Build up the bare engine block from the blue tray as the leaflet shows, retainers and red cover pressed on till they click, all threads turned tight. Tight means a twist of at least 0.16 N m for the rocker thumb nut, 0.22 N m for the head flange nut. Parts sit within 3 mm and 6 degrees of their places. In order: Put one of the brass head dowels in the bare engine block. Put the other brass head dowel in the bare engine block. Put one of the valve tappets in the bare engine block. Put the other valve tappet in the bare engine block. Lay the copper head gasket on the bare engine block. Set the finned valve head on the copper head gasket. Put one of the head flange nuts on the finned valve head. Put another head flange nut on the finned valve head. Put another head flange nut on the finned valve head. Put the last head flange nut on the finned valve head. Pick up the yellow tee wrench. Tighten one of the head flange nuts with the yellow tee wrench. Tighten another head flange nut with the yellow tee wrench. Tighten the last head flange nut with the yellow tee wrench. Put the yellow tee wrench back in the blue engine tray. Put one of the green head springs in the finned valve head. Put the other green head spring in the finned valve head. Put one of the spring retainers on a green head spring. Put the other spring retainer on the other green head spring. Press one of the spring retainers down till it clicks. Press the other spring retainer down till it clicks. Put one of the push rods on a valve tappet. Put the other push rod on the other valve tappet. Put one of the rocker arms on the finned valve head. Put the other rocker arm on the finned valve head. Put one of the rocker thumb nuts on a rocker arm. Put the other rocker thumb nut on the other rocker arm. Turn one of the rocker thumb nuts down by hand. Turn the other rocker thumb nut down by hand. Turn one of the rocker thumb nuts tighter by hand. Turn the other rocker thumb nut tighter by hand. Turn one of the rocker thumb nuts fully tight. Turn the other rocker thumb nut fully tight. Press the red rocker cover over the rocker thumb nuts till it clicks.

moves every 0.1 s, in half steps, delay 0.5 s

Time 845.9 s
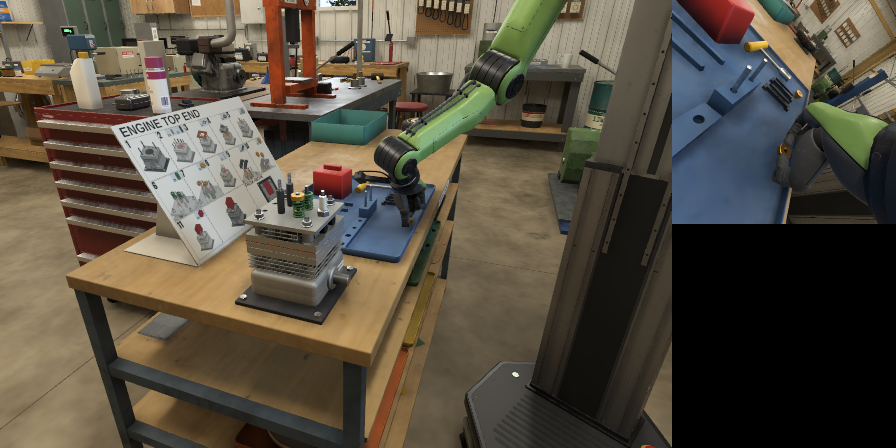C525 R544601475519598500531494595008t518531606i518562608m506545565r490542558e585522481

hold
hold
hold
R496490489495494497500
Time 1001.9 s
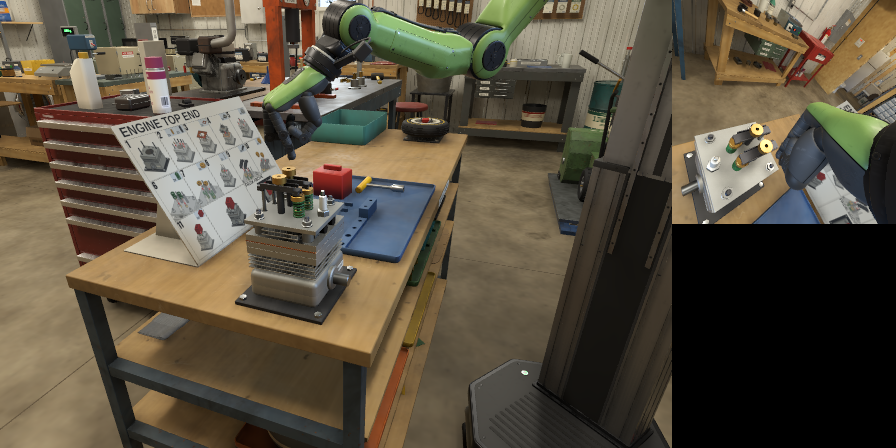C525 R481545422500600500404500473000t521544580i518546624m506543575r490540566e568508466

R500508500
R500518500
R499522498
R500522494500498500500
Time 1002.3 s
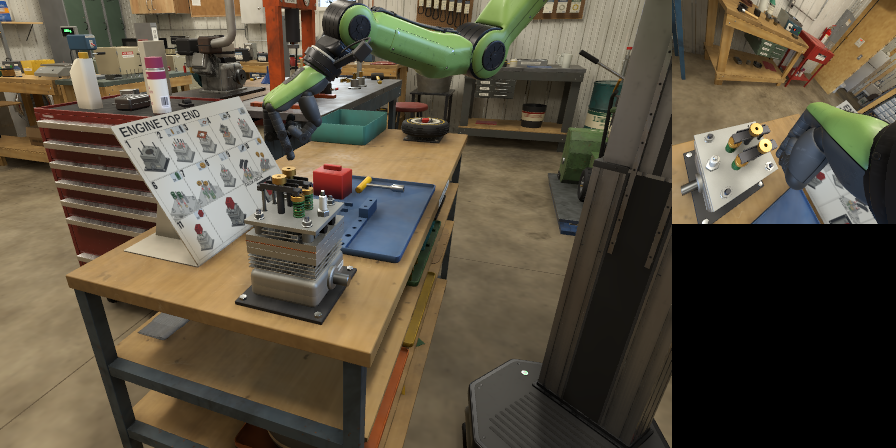C525 R481545422500600500404500473000t521544580i518547624m506543575r490540566e568508466

R500514485500496500500
R500504481500494500500
R505498484500494500500
R514498485i499502500
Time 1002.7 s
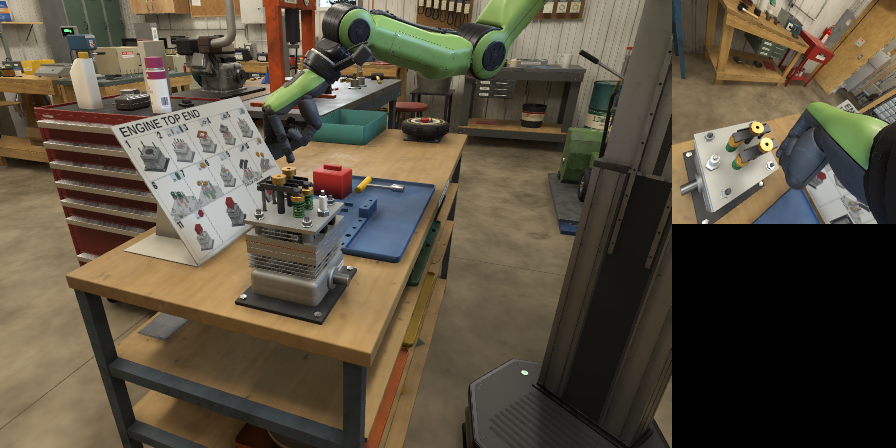C525 R481548422500600499404500473000t521544580i518547624m506543575r490540566e568508466

R515500482500496500500
R514500477500494500500
R509498470500494500500
R502498468500494500500i499506502
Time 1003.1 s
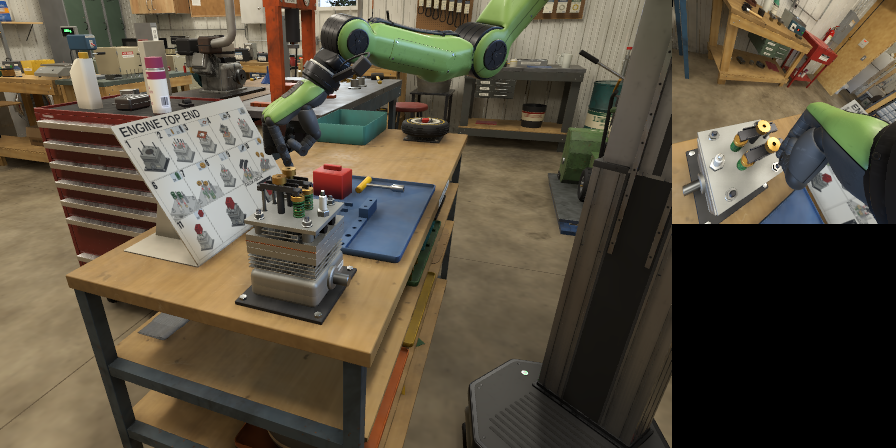C525 R481550420500600500405500470000t521544580i518546624m506543575r490540566e568508465

R492500475500496500500i498508503
R488500483500496500500
R495500485500496500500i498509503
R506498486498494501500i498510503
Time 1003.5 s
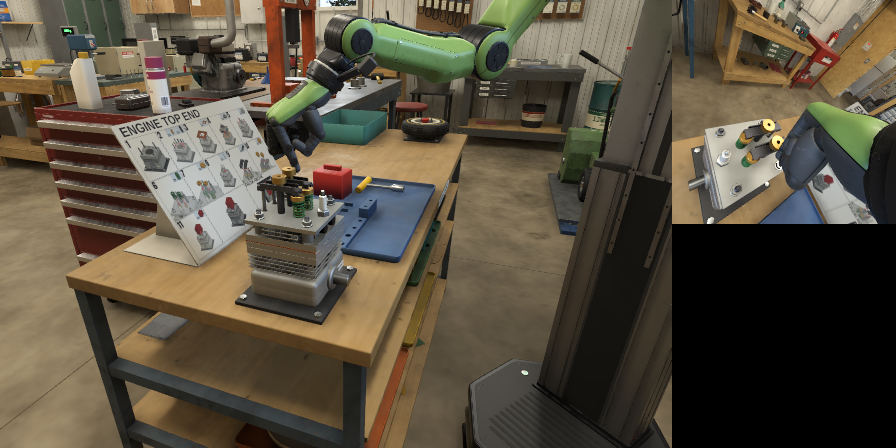C525 R484550419501600500405501468000t521543580i518543623m506543575r490540566e569508464

R518496505500498500500
R526496528500504500500i500499500
R512496544500512500500
R492500547500514500500i500497499
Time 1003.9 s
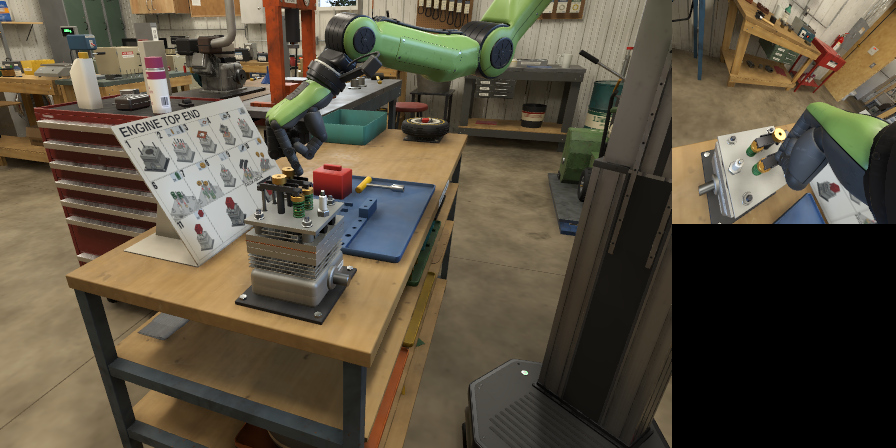C525 R484550413501600500407501464000t521544580i518542622m506543575r490540566e568507461

R472502532500512500500i500498499
R463506516500508500500
R473502494500502500500i500499500
R492502482500496500500i500498500
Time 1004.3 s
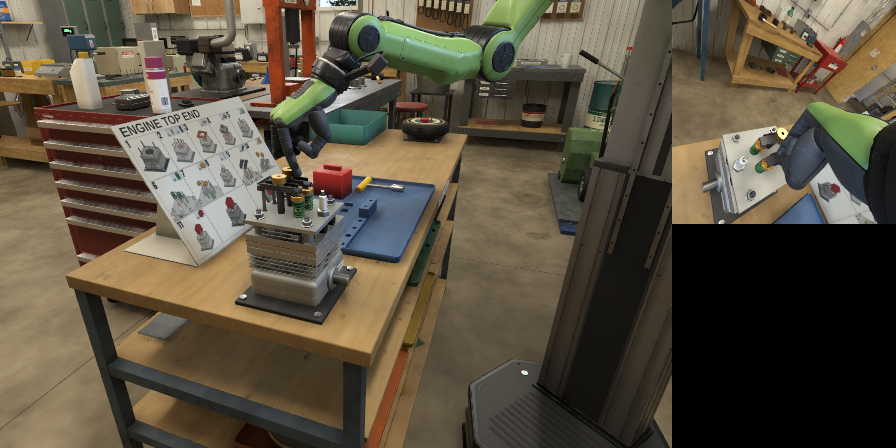C525 R487549414500600500407500464000t521544580i517551625m506543575r490540566e571509463

R507500483500494500500i500499500
R515500487
R517500482500496500500
R515500476500494500500
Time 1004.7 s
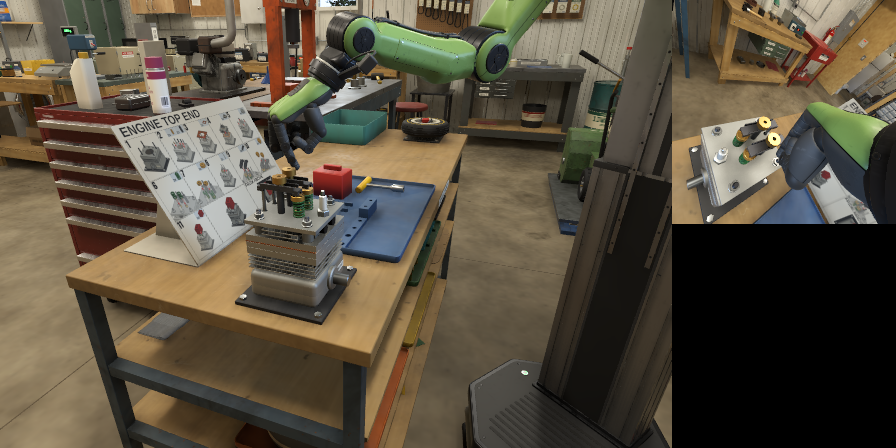C525 R481550422500600500404500472000t521544580i517548624m506543575r490540566e568508465

R509500468500494500500
R502498466498494501500i499504501
R494500475501494502500i499505502
R489502485i499508503
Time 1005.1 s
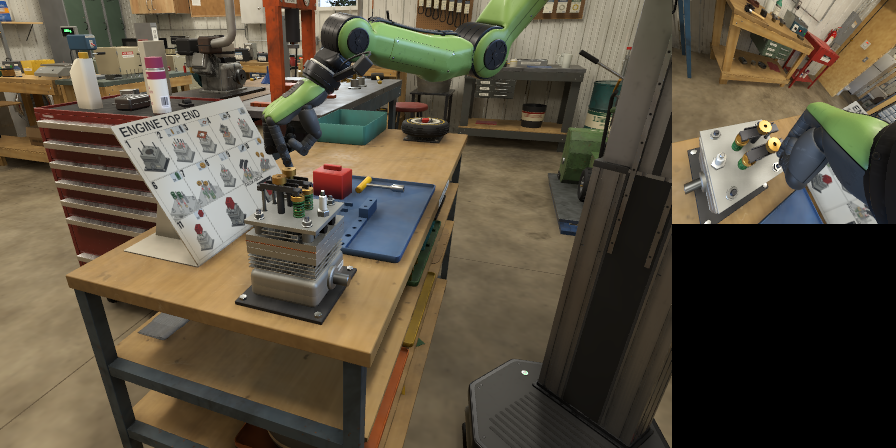C525 R482550420501600500405501469000t521544580i517548625m506543575r490540566e569508464

R495500485500496500500
R508498485500494500500i498510503
R520496504500498500500
R525496526500506500500i500501500
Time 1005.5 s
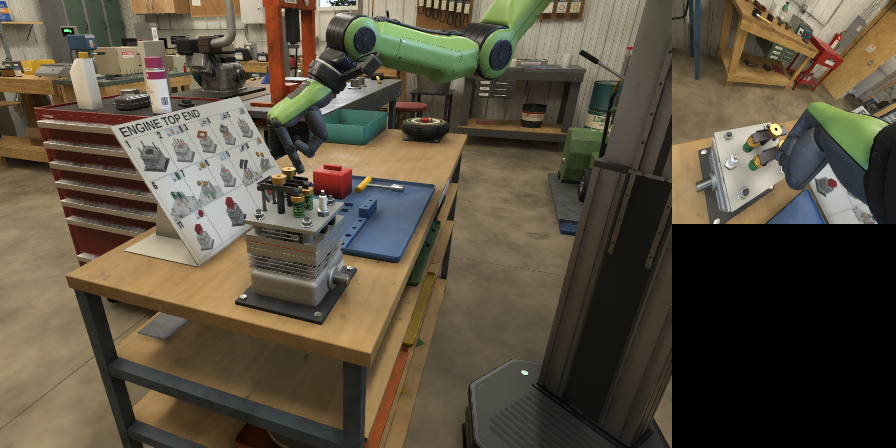C525 R484550415501600500406501466000t521543580i518542622m506543575r490540566e569508462

R512496544500512500500i500501500
R492498547500514500500
R473504534500512500500i500502501
R463506516500508500500i500502501
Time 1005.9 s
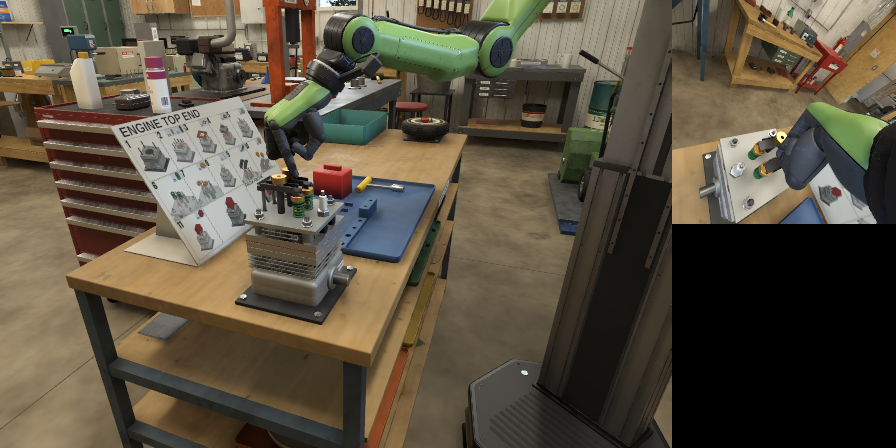C525 R485550412500600500408500462000t521544580i517549625m506543575r490540566e570508461

R473504494500502500500
R489502480500496500500
R507500481500494500500
R515498487
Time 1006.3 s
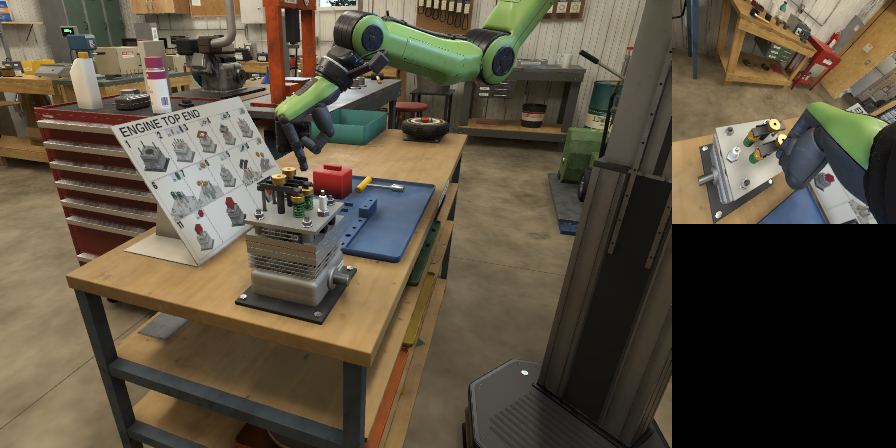C525 R486549420500600500405500469000t521544580i518546624m506543575r490540566e571510466

R517498482500494500500i500499500
R515500474500494500500
R511500467498494501500
R504498465498494501500i499502501
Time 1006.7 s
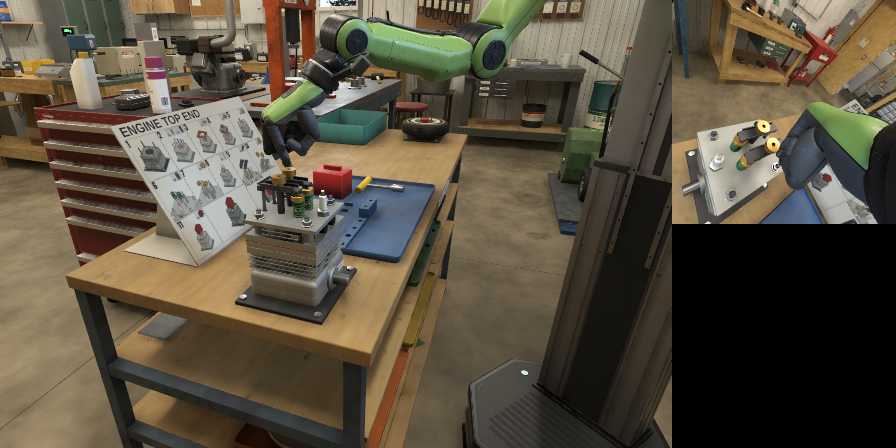C525 R481550420501600500404501471000t521544580i518548624m506543575r490540566e567507465

R493498473501494502500i499506502
R488500483i499505502
R495500485500496500500i498508503
R508498487500494500500i498510504
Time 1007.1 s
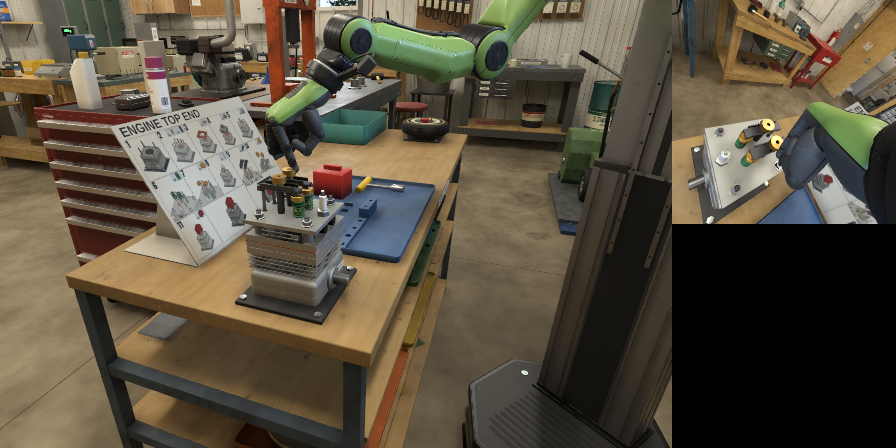C525 R484550419501600500405501467000t521544580i518543623m506543575r490540566e569508463

R520498504500498500500i498508503
R525496526500506500500i500501500
R512496544500512500500i500498499
R492498547500514500500
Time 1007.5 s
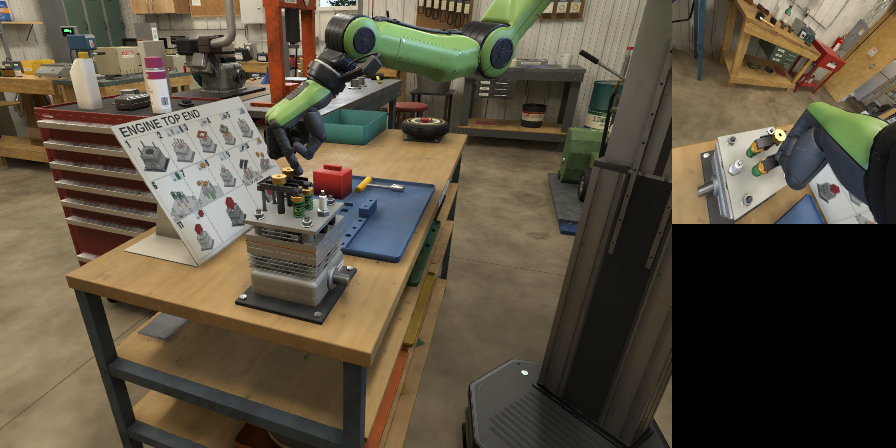C525 R483550413500600500407500464000t521544580i518542622m506543575r490540566e568507460

R473502534500512500500
R463506516500508500500i500499500
R473504494500502500500
R492502482500496500500
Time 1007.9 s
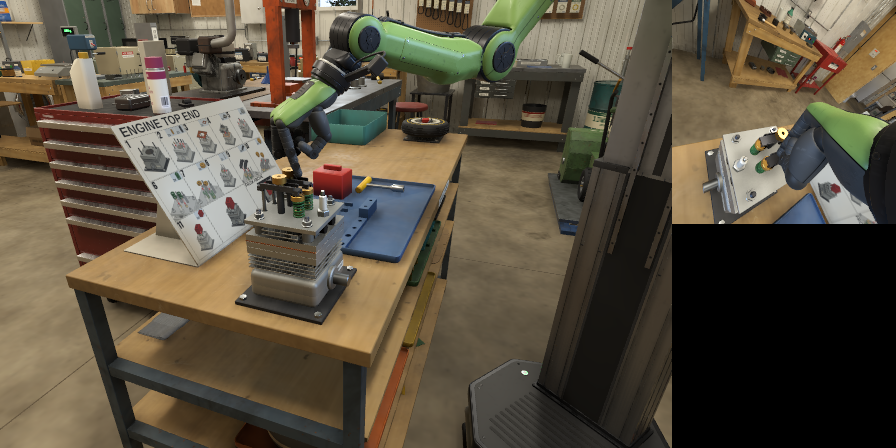C525 R487549415500600500406500465000t521544580i517550625m506543575r490540566e572510464

R507500481500494500500
R515500487500494500500
R517500482
R515500474500494500500
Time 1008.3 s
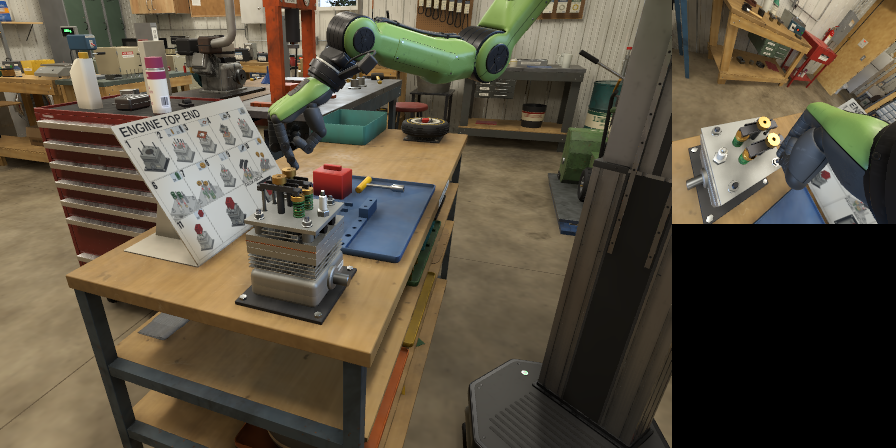C525 R481550422500600500404500472000t521544580i517549625m506543575r490540566e568508465

R511500467500494500500i500499500
R505498463498494501500
R493498473i499504502
R488500483500496500500
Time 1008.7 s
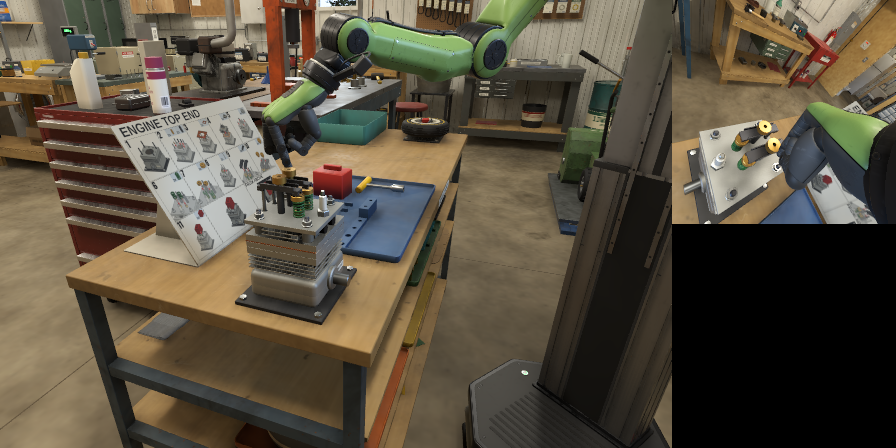C525 R482550420500600500405500469000t521544580i517550625m506543575r490540566e568508464

R487500494i499506502
hold
R497500503i498509504
Ri498511504
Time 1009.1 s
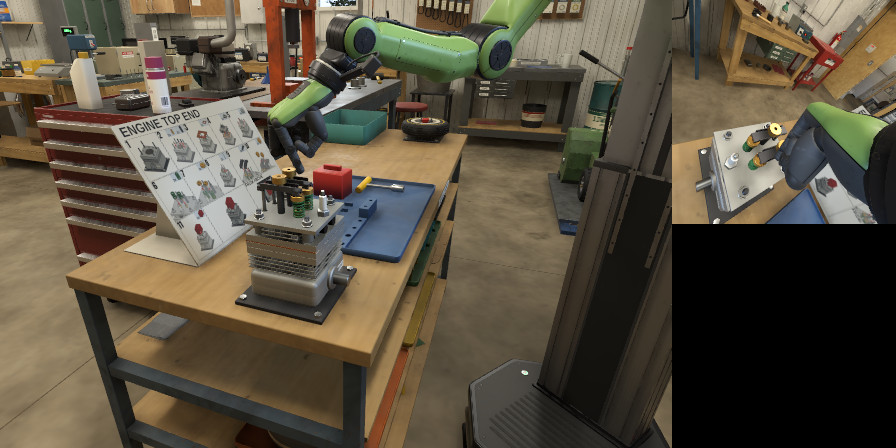C525 R484550416501600500406501466000t521543580i518542622m506543575r490540566e569508462

Ri498510504
Ri498509503
R499500503i498510503
R507500496500496500500i498511503
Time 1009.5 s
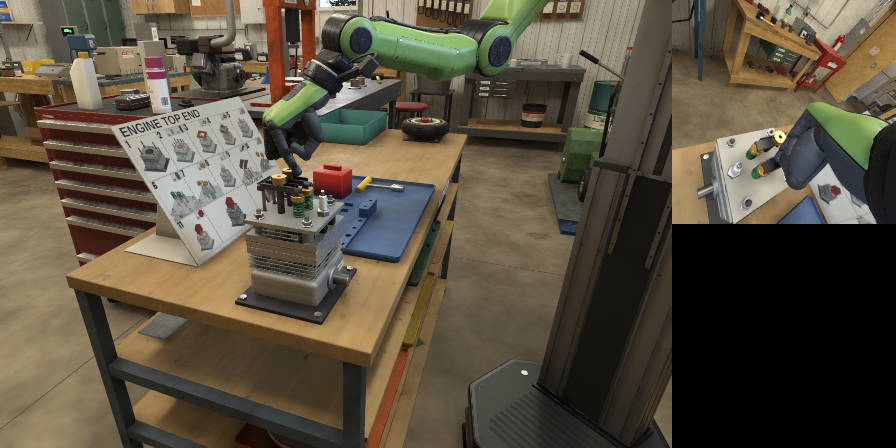C525 R483550413501600500407501464000t521544580i519540621m506543575r490540566e568506460

R514500498i498510503
R523498512500500500500
R520496531500506500500i500499500
R505498549500512500500i500499500
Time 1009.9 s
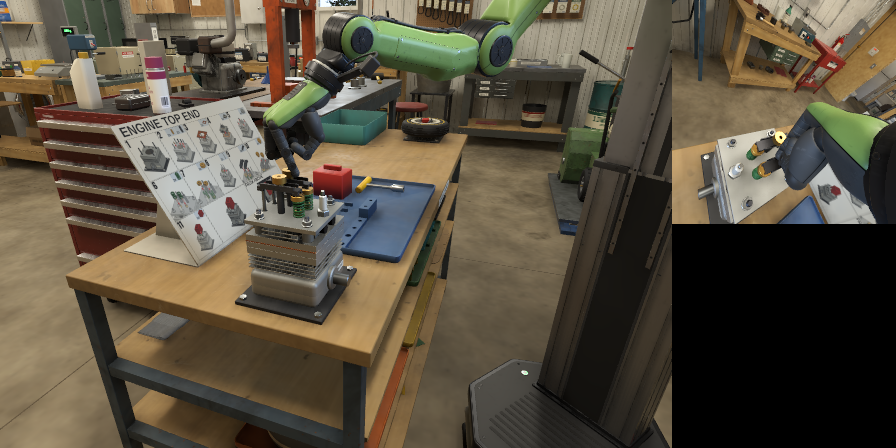C525 R483550412501600500407500464000t521544580i518545624m506543575r490540566e568506460

R482500550500514500500i500499500
R466502532500512500500i501496499
R463504510i501495498
R479504486500498500500
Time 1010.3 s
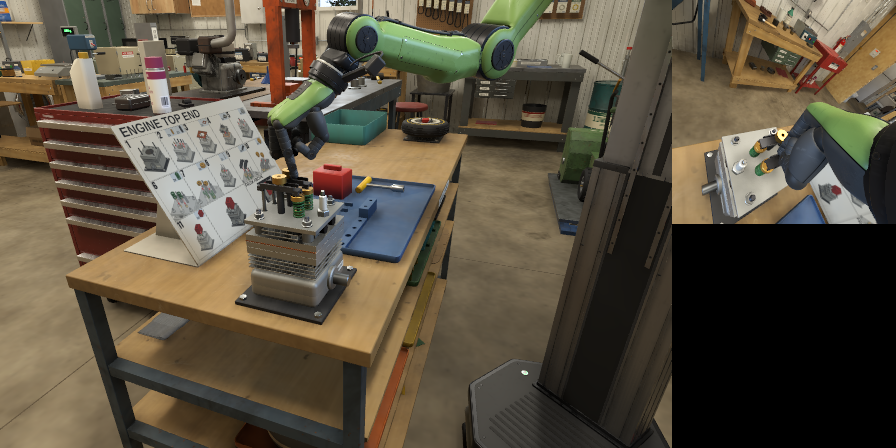C525 R487549414500600499407500463000t521544580i516555627m506543575r490540566e571510463

R500502479500494500500
R512498486i499504502
R517498486500496500500i500499500
R517500480500494500500
